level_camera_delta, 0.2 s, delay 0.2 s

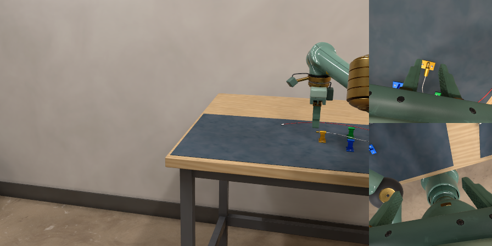R 680 234 1105, 0 100 0, 95 0 -33, 110. L 414 444 1367, 0 100 0, 26 0 97, 32. Camera 505, 0 31 95, 100 1 0

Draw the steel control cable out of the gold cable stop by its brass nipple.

R500500500 L501519498500500500484
